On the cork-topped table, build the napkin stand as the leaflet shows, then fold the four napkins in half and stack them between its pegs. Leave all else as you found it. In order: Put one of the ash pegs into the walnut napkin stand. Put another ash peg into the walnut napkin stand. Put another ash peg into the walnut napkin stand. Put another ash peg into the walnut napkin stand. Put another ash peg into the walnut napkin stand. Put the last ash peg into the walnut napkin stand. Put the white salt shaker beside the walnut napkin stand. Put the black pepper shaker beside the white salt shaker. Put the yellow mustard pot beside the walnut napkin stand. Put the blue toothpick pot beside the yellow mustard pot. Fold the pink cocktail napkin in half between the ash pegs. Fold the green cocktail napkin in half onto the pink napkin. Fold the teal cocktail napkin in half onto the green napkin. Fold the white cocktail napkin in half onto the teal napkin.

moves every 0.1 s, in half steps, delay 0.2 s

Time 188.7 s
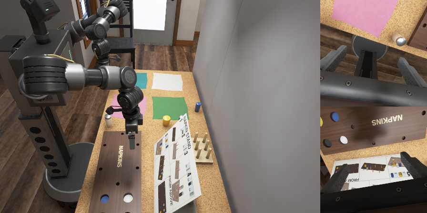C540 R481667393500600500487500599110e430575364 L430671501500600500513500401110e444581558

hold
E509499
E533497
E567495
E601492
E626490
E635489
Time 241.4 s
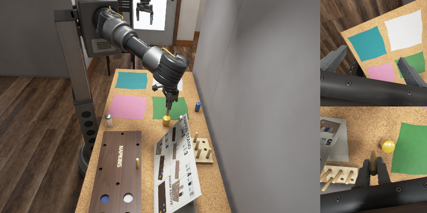C540 R520685463501600500464500593015e513592407 L479624637500600500584500446110e435536675

R428524433501494502500
R429526431500494500500
R429526431500494500500
R430526432500494500500
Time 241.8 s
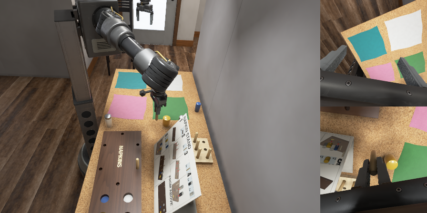C540 R505689453500600500459500591015e501591397 L479624637500600500584500446110e435536675

R433528431500494500500
R439534432
R445544436502496499500
R455552442
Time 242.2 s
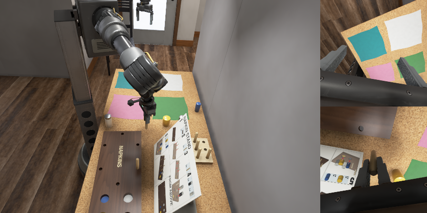C540 R492694440500600500455500590015e489585390 L479624637500600500584500446110e434536675

R472554458
R486552476500500500500
R495540491
R497528499
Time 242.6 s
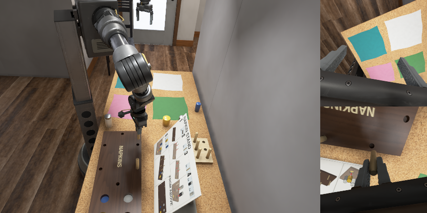C540 R484704430500600500454500589015e487585389 L479624637500600500584500446110e434536675

R499514503
hold
hold
hold
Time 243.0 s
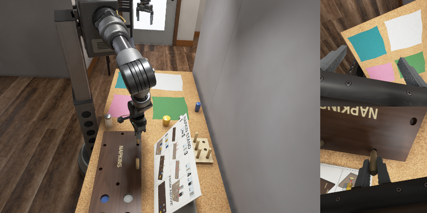C540 R484709430500600500454500589015e489588390 L479624637500600500584500446110e435536675

hold
R500502500
R500504500
R500508500
R500510500
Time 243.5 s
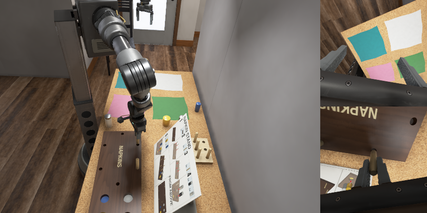C540 R484710430500600500454500589015e489588390 L479624637500600500584500446110e435536675

R500512500
R500510500
R500510500
R499510498
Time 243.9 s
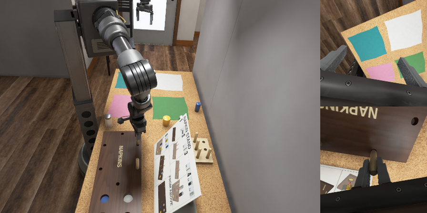C540 R484711430500600500454500589015e490590391 L479624637500600500584500446110e435536675

R497510499
R498510501
R500510500
R500510500
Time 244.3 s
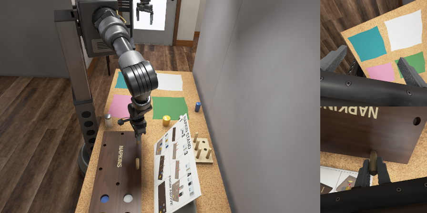C540 R484713430500600500454500589015e491592392 L479624637500600500584500446110e435536675

R500510500
R500510500
R500510500
R500510500
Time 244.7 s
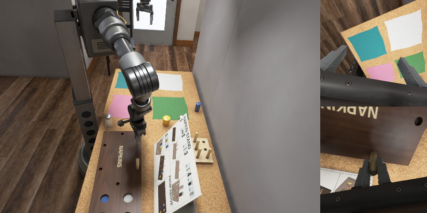C540 R484716430500600500454500589015e492593392 L479624637500600500584500446110e435536675

R500510500
R500500500
hold
hold
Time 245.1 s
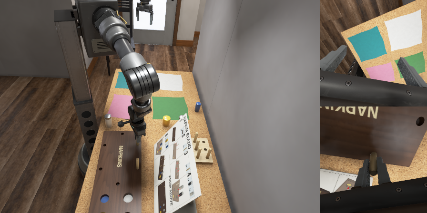C540 R484717430500600500454500589015e492594393 L479624637500600500584500446110e435536675

hold
hold
hold
R500500500500500500527
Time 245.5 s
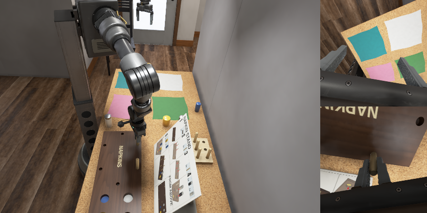C540 R484717430500600500454500589015e492594393 L479624637500600500584500446110e435536675

hold
hold
hold
hold
